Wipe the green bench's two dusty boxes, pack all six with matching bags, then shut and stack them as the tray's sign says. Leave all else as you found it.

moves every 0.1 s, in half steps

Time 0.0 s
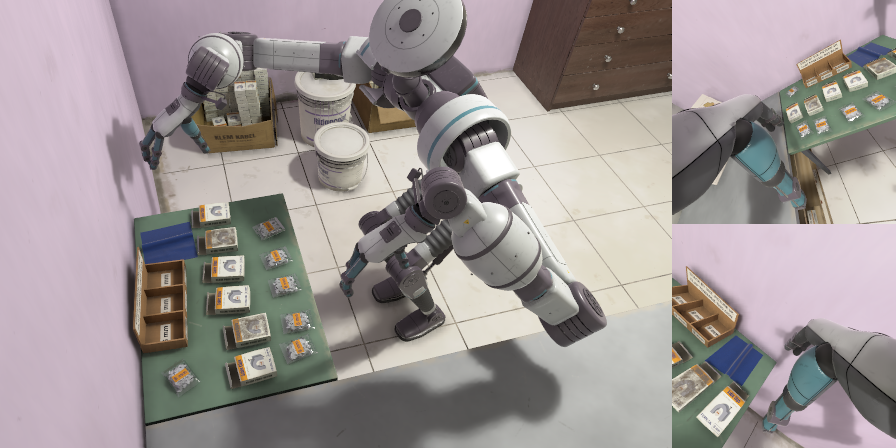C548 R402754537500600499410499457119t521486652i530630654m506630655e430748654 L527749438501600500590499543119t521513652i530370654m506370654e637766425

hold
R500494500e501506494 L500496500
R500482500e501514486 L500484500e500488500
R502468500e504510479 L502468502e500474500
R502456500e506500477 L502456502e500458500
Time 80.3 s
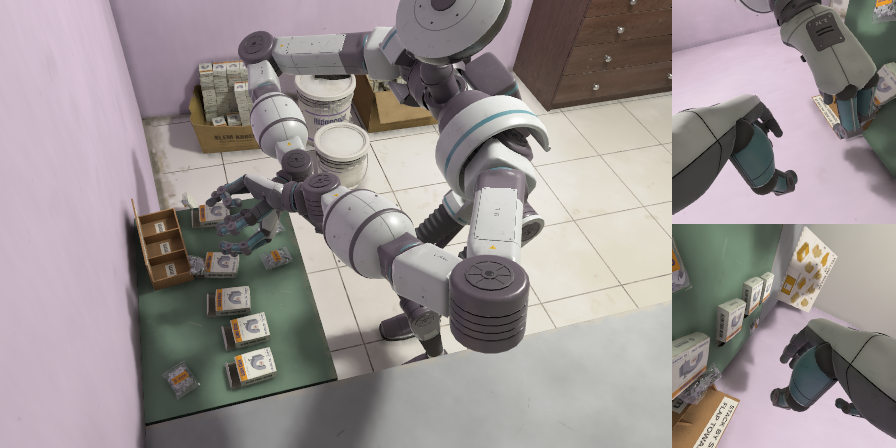C548 R439765476406518470531500405050t522523653i530593655m506593655e451735626 L441735465414536464541505409044t519486650i521398651m508446593e561680372

hold
hold
hold
hold
hold
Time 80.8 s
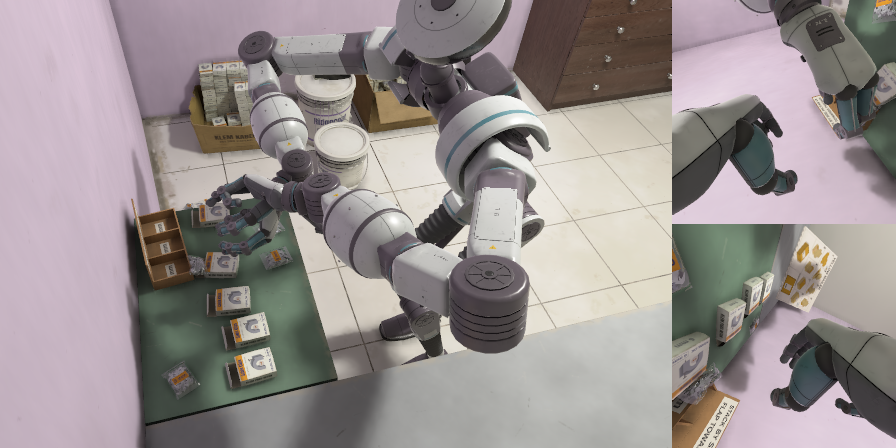C548 R439765476406518470531500405050t522523653i530593655m506593655e451735626 L441735465414536464541505409044t519486650i521398651m508446593e561680372

hold
hold
hold
hold
hold
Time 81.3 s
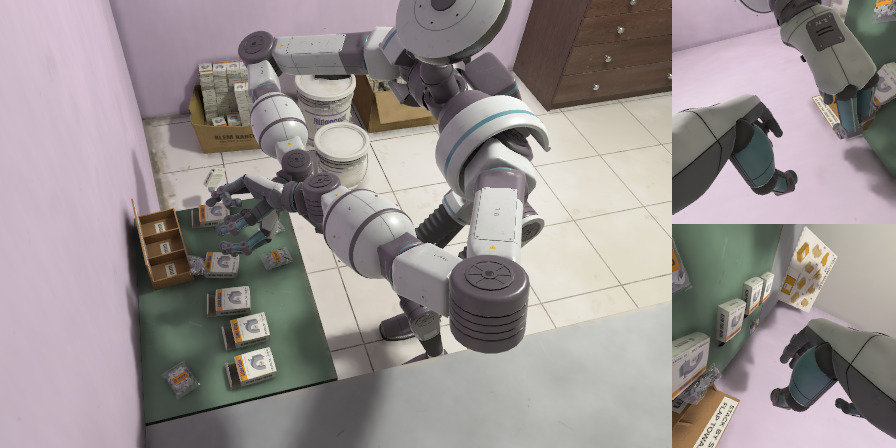C548 R439765476406518470531500405050t522523653i530593655m506593655e451735626 L441735465414536464541505409044t519486650i521398651m508446593e561680372

Le505518493
Le504536491
Le504546491
Le506542491
Le506548491
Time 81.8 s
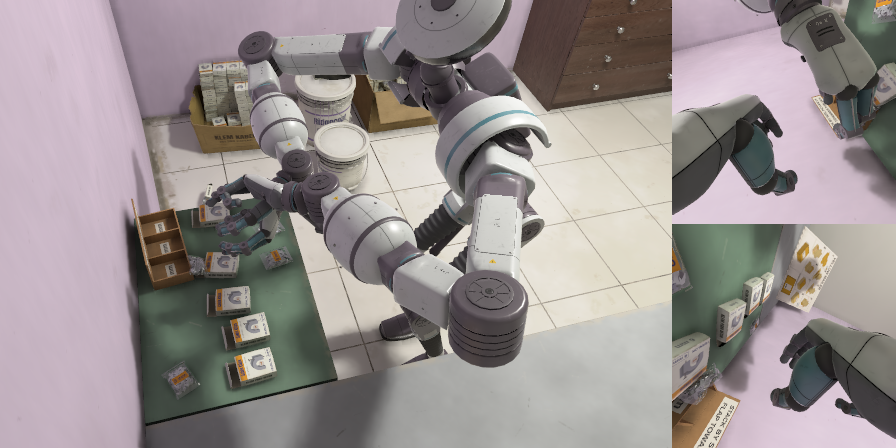C548 R439766476406518470531500405050t522523653i530593655m506593655e451735626 L441735465414536464541505409044t519486650i521398651m508446593e562687370

Le505546493
Le505542493
Re500504500 Le505544495
Le504544497
Le504544497
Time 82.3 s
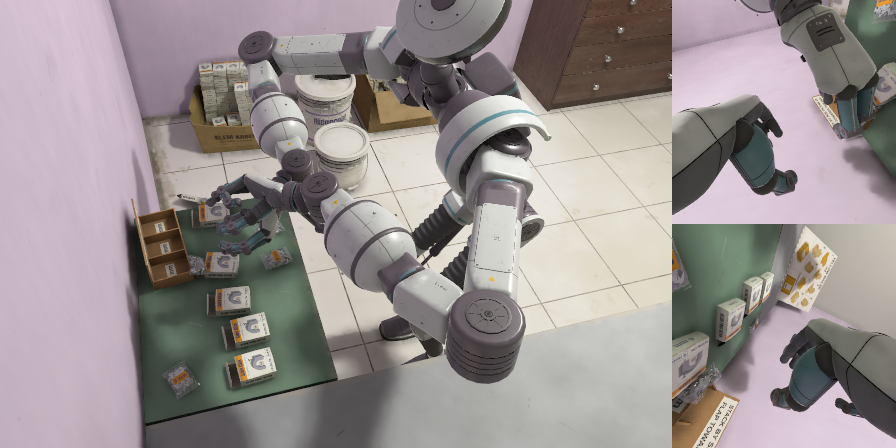C548 R439765476406518470531500405050t522523653i530593655m506593655e451735626 L441735465414536464541505409044t519486650i521398651m508446593e563698369

Le504542497
Le502542500
Le506540497
L500500498e502536502
Le504524499
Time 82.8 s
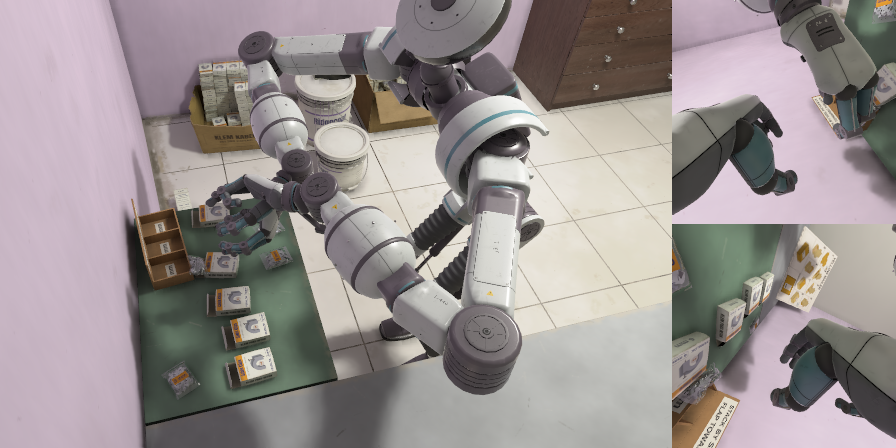C548 R439765476406518470531500405050t522523653i530593655m506593655e451735626 L441735465414536464540505409044t519486650i521398651m508446593e564708368

hold
hold
hold
R494504534505500485500t500499500m500501500 L514520475501500496500e533484492
R489508569510502468500t500496500i500504500m500504500 L525540447502502491500e568468485
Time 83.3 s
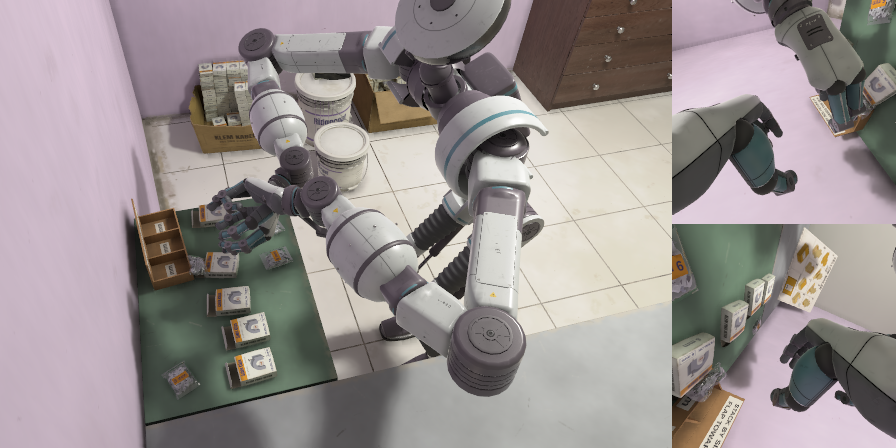C548 R438767480408524470531500405051t522522653i530594655m506594655e451734628 L442738462415538464541505409044t519486650i521398651m508446593e566708368

R484506601512502455500t500492500i500508500m500508500 L536552422505504485500e597462484
R484510611515502450500t500490500i500510500m500510500 L541558415506504478500e601478487
R482510609513502453500t500490500i500510500m500510500 L539558415507504474500e590482493
R482512597512502457500 L532554423509506472500e575478496
R482514589511502461500t500496500 L527550428509506470500e557476498
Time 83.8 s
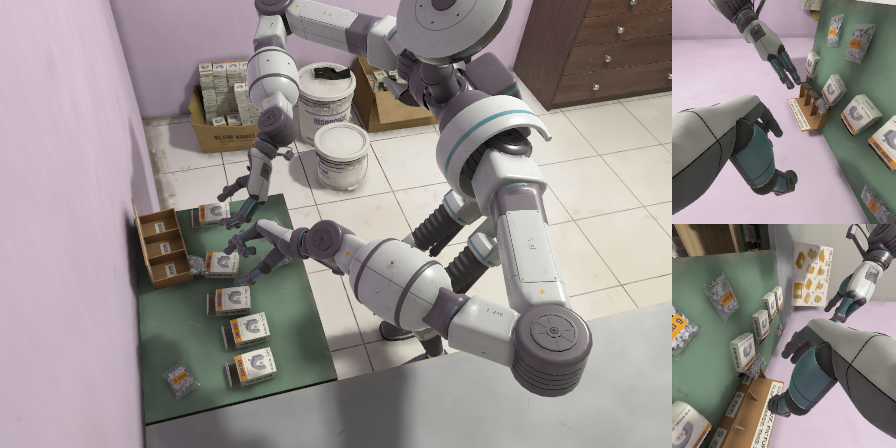C548 R436770503421557475530500405075t521510653i530606655m506606655e461714653 L451752444421553470537503407044t519486650i521398651m508446593e589702365

R483510581510502466500 L523542437508506468500
R485510572509504472500 L520538443508504468500
R488508565507502474500 L519532448509504470500
R488512565508502476500 L519534448509504470500
R485512574507502474500e538450538 L520536445510506466500
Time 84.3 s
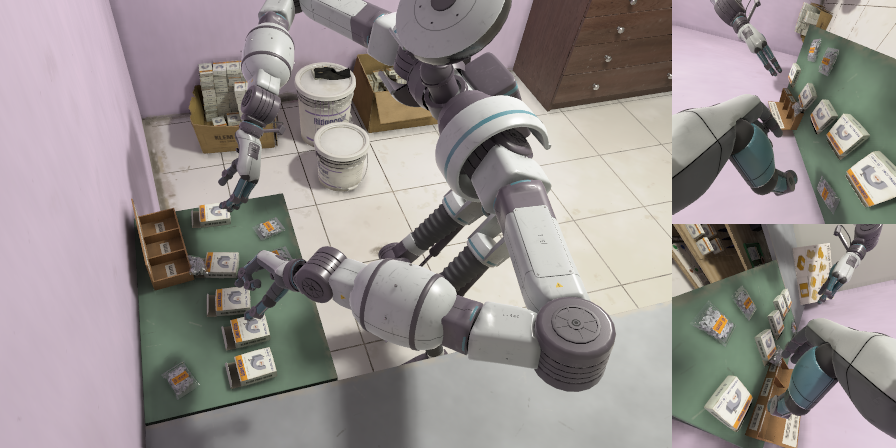C548 R432774524438576481528499404078t521509653i530607655m506607655e471701666 L458763428437575479533501406044t519486650i521398651m508446593e597697365

R485514584509502474500e544448541 L520540441511508459500e492500500
R482512591509502474500e547464542 L520540441512508455500e487504498
R480518601509502472500e554504551 L519538448512508457500e469500500
R480518608509502472500 L514530455511508463500
R479520618507500474500 L509518472505506475500
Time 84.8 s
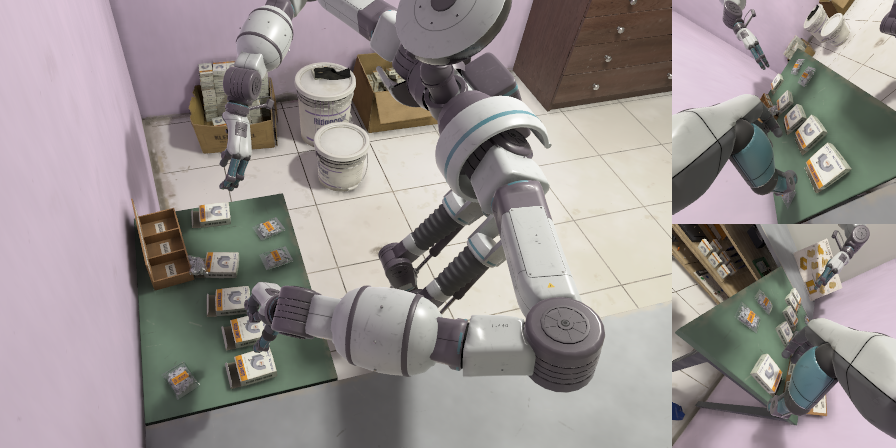C548 R429779549457589488527500404078t521509653i530607655m506607655e484697678 L463773415464593491526501404044t519486650i521398651m508446593e593697365

R481526626507500474500 L504510489502502487500
R480524630506502478500
R480524630507502482500e558520540
R480524630506500487500e558516536 L500500502
R479524628506500489500e555516530
